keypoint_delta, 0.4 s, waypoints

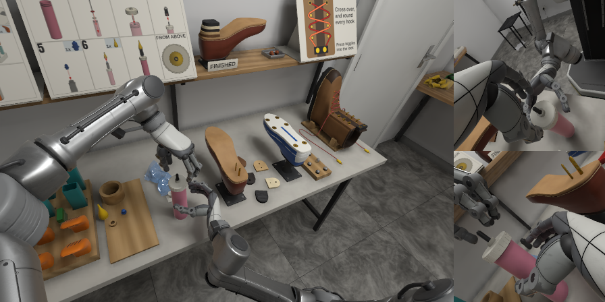R -88 601 447, -91 13 40, 40 0 92, 71, tips 12 8 134, 25 95 135, 6 95 135, -11 95 131. L -105 502 454, 0 100 -1, -95 0 31, 61, tips 12 -12 134, 25 -89 136, 7 -89 136, -11 -44 72. Base. Camera 713, 5 67 74, 100 -7 0

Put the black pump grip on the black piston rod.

R541494481497500496501501504t499500500i500500500m500500500r500500500 L483490528534504462506494514t502491500i500510500m500509500r500500500 B500500500
